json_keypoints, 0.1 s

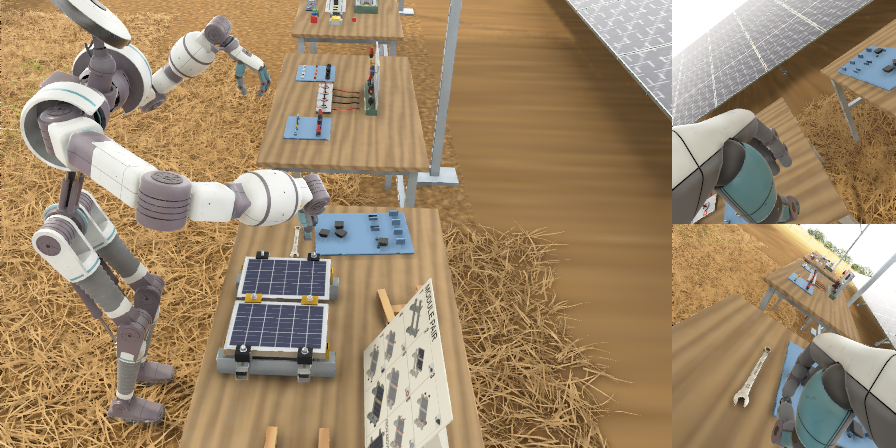R 702 -148 104, 1 0 -100, 2 100 0, 1, tips 24 42 133, 27 73 135, 9 55 79. L 444 524 291, 1 1 -100, -100 0 -1, 40, tips 21 -28 153, 33 -89 155, 9 -88 155. Base. Camera 807 -1739 1232, -1 83 -56, 100 3 2
{"right": {"points": [700.6, -148.5, 224.2, 702.2, -158.8, 104.2, 702.6, -137.5, 104.2], "thumb": [24.3, 42.3, 133.0], "index": [27.3, 72.9, 135.0], "middle": [8.7, 55.2, 78.6]}, "left": {"points": [443.6, 523.5, 410.7, 414.3, 524.2, 290.5, 474.2, 524.1, 290.8], "thumb": [21.0, -28.1, 153.2], "index": [33.4, -88.8, 154.7], "middle": [8.6, -88.1, 154.7]}, "base": [0.0, 0.0, 0.000]}

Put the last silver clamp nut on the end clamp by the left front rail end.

{"right": {"points": [680.0, -168.6, 240.2, 683.7, -178.6, 120.3, 676.3, -160.1, 120.1], "thumb": [25.2, 47.4, 130.7], "index": [27.2, 68.1, 132.6], "middle": [8.7, 55.0, 78.9]}, "left": {"points": [444.1, 523.0, 410.3, 414.8, 523.7, 290.1, 474.5, 523.6, 290.4], "thumb": [21.1, -28.2, 153.2], "index": [33.4, -89.0, 154.8]}}
